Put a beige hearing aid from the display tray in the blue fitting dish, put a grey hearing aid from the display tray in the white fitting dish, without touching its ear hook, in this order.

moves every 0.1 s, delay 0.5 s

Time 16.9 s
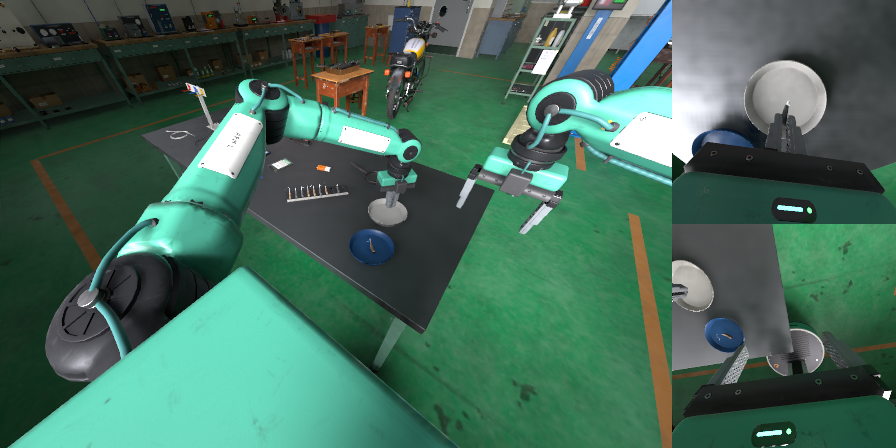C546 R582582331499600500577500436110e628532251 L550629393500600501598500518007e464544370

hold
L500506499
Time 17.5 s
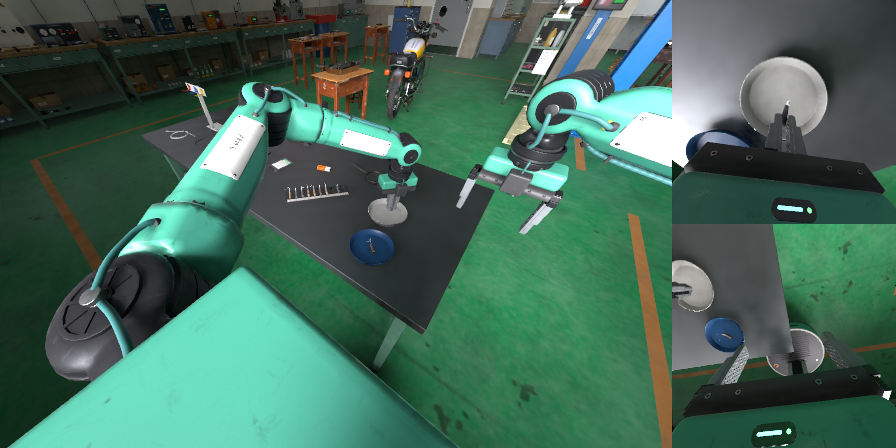C546 R582582331499600500577500436110e628532251 L550630393500600501598499518007e465544370

L500506499
L500503499
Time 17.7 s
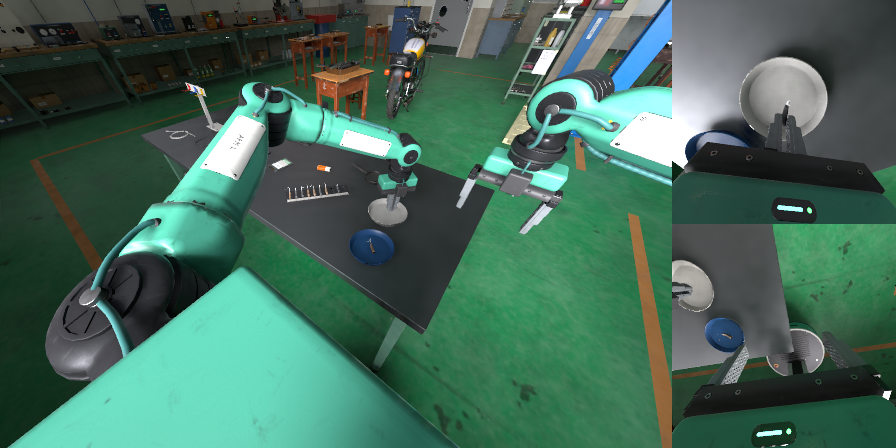C546 R582582331499600500577500436110e628532251 L550632393500600501598499518007e466546370

hold
hold
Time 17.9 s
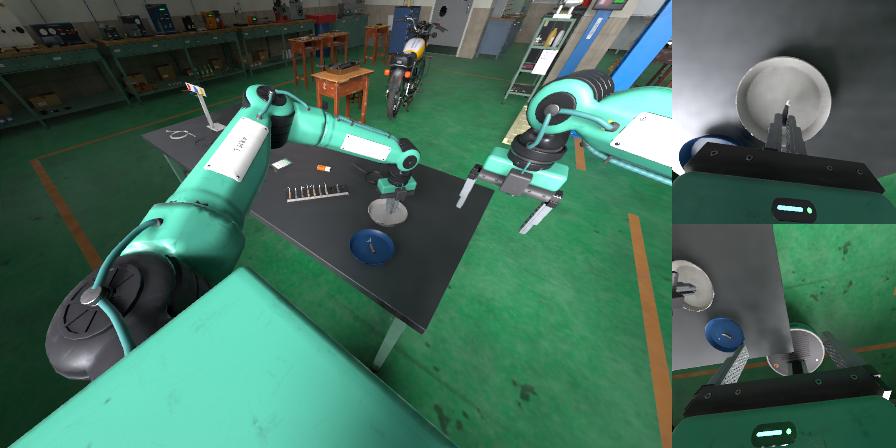C546 R582582331499600500577500436110e628532251 L550636393500600501598500518007e466547370

L500501499500500500533
hold
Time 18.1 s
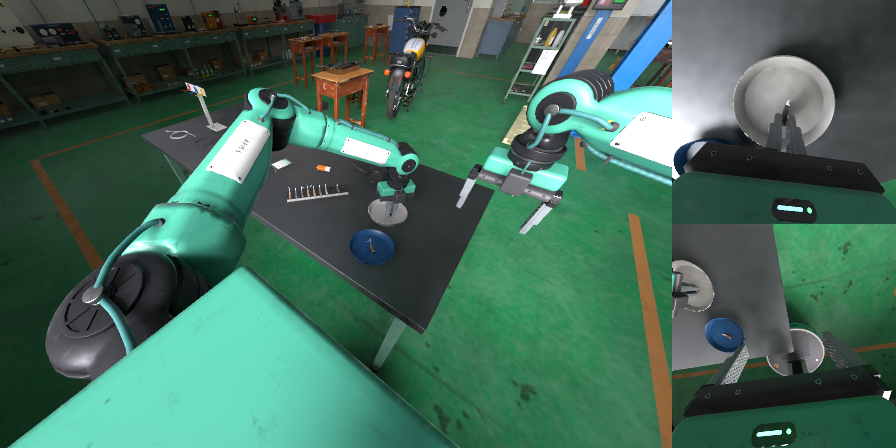C546 R582582331499600500577500436110e628532251 L550637393500600501598500518007e467548370

L500500499
hold
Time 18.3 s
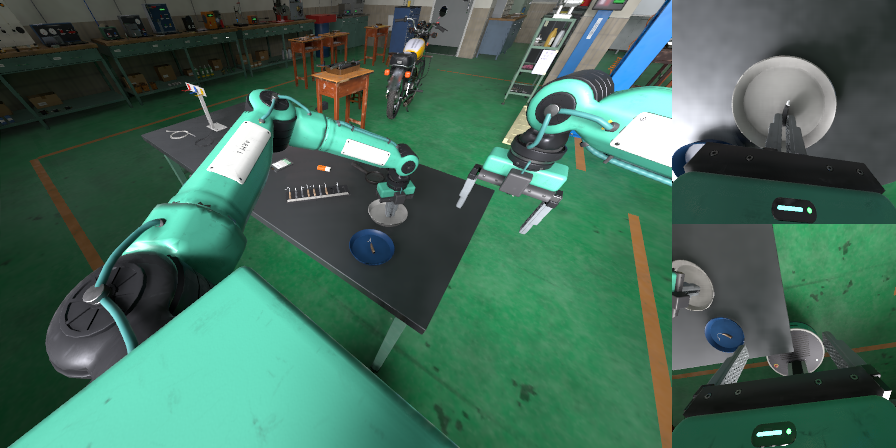C546 R582582331499600500577500436110e628532251 L550637394500600501598499518007e467548370

L500496498
L500490499
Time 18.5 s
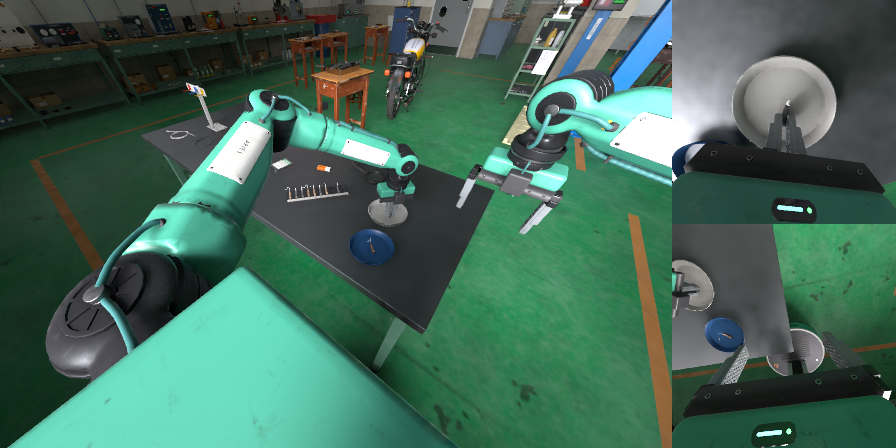C546 R582582332499600500577500436110e628532251 L550637394500600501598499518013e467548370

L500482499
L500471499
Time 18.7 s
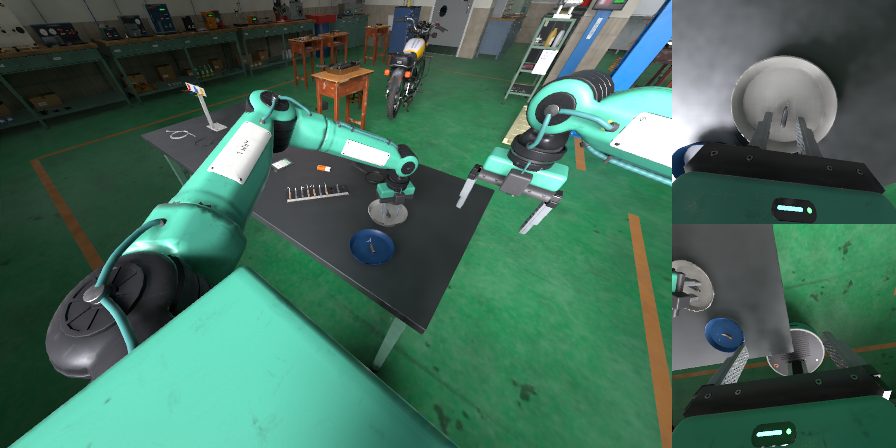C546 R582582331499600500577500436110e628532251 L550638393500600501598500518040e467548370

L498462497e496482498
L495457493e493477497
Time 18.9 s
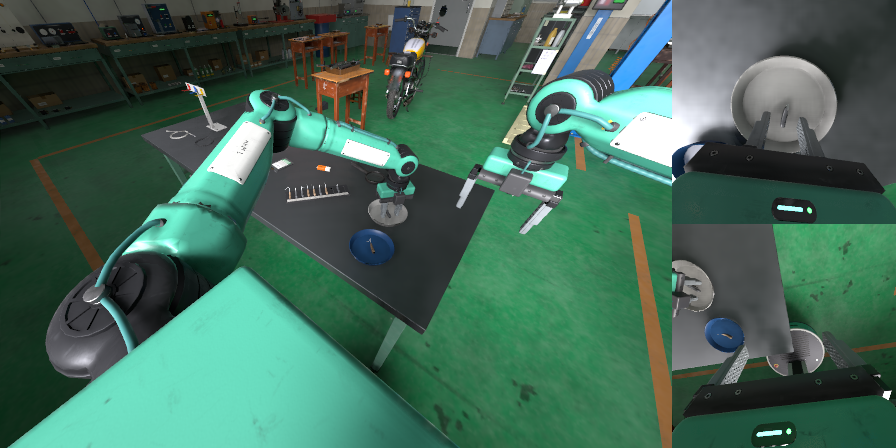C546 R582582331499600500577500436110e628532251 L550638393500600501598499518040e467548370

L492456488
L489460485
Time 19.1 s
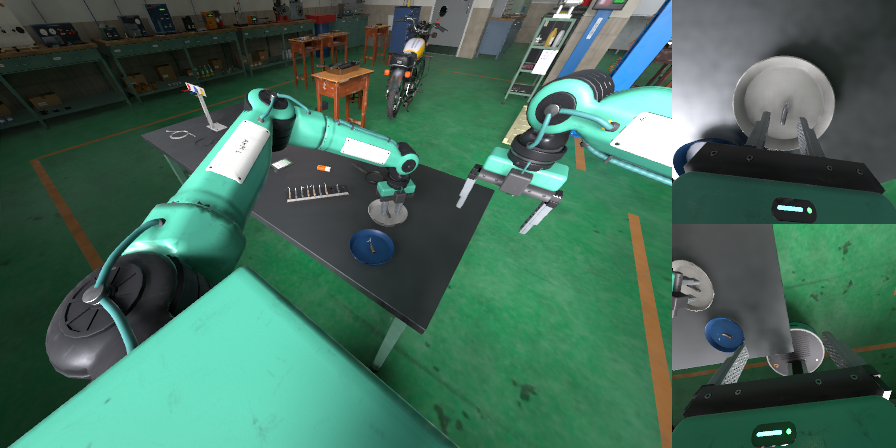C546 R582582331499600500577500436110e628531251 L550634393501600501598499518040e466546370

L489466484
L491475487
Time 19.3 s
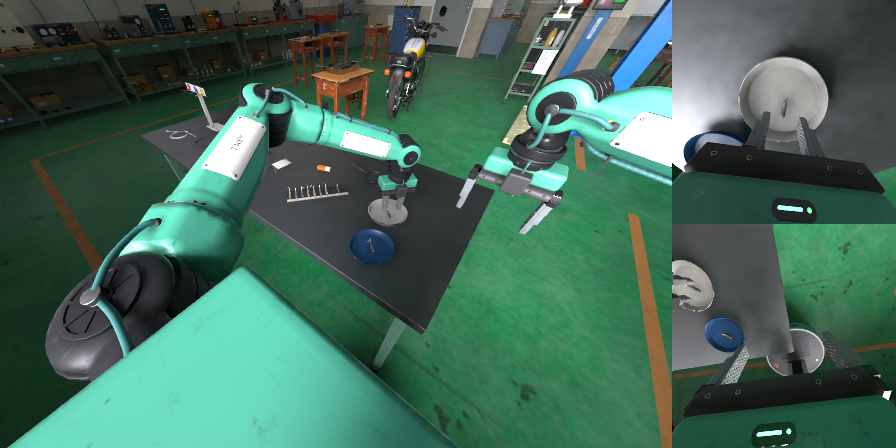C546 R582582331499600500577500436110e628532251 L550624393501600501598499518040e464542370

L494484491
L497492495
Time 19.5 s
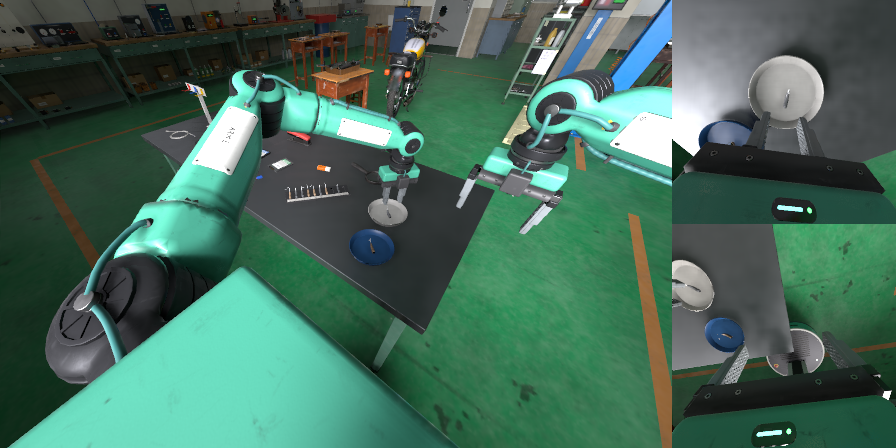C546 R582582331499600500577500436110e628532251 L548617391501600501598499518040e461537369

hold
hold
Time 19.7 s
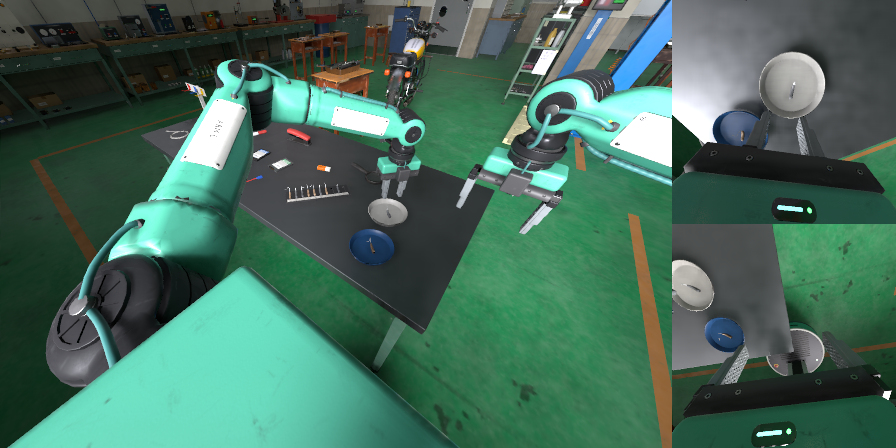C546 R582582331499600500577500436110e628532251 L546609388501600501598499518040e457534368

hold
hold
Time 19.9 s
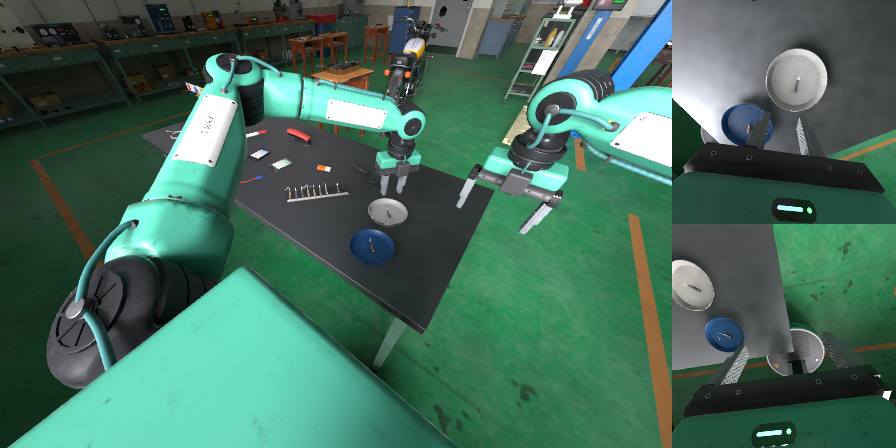C546 R582582332499600500577500436110e629532251 L544606386501600501598499518040e455532368

hold
hold
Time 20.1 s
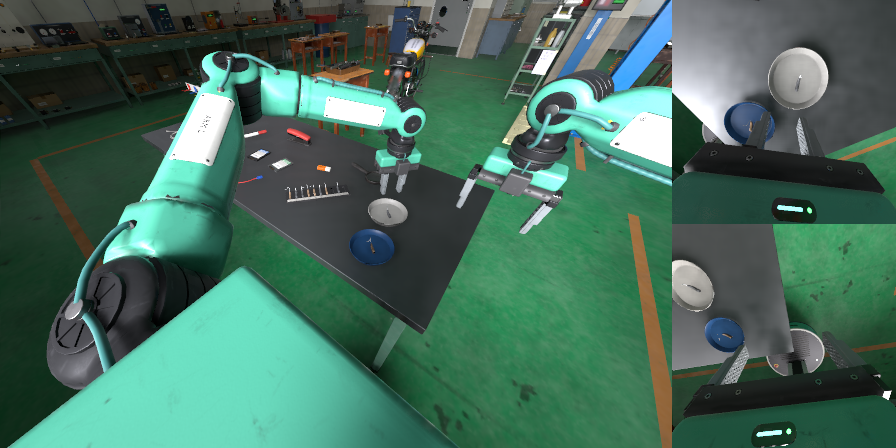C546 R582582332499600500577500436110e628532251 L544605386501600501598499518040e454532368

hold
hold
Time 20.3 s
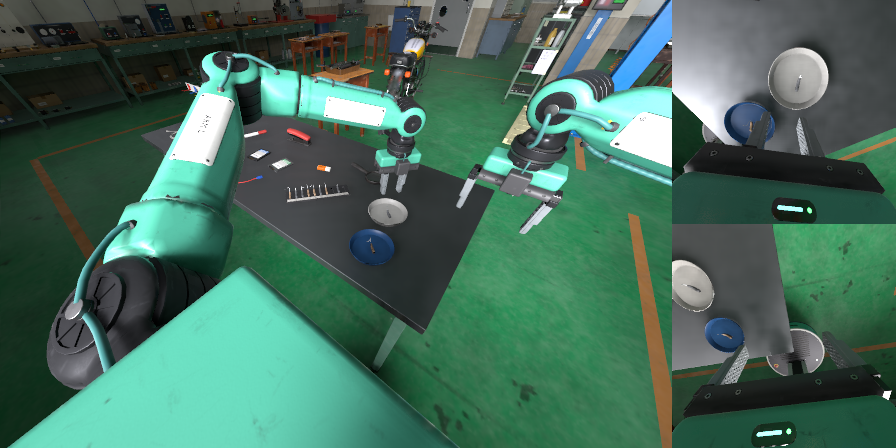C546 R582582331499600500577500436110e628532251 L544605386501600501598499518040e454532368

hold
hold
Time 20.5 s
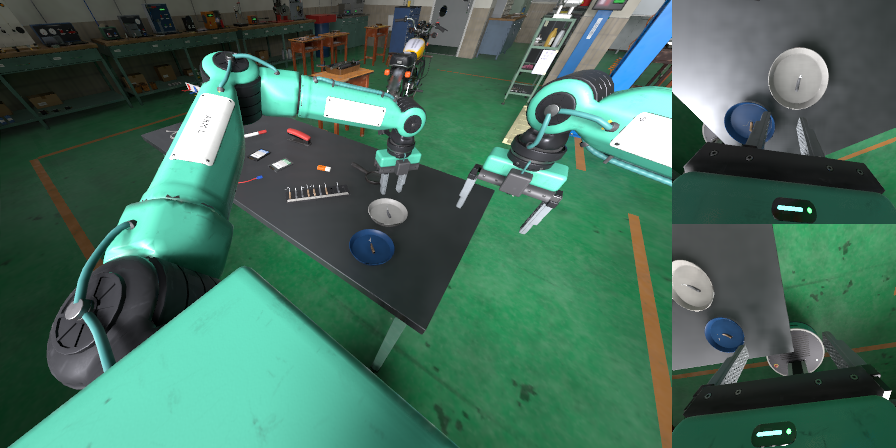C546 R582582331499600500577500436110e628532251 L544605386500600501598499518040e454532368

hold
hold
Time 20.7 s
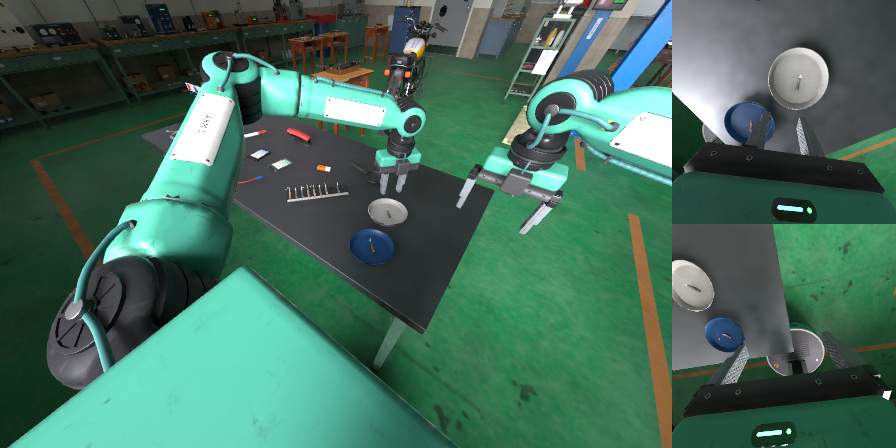C546 R582582331499600500577500436110e628532251 L544605386500600501598499518040e454532368

done
